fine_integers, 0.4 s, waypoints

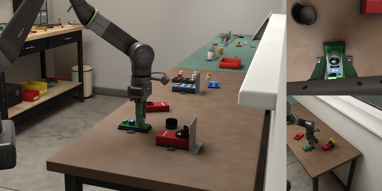R 595 -112 895, 0 0 -100, -58 -81 0, 34. Base. Camera 187 -1327 1341, 31 91 -27, 95 -32 1
59528,-11172,89478,29895,-9597,44,3430,0,0,0

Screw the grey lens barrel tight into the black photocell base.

59458,-11155,89459,31137,4202,35,3430,-5,-14,0
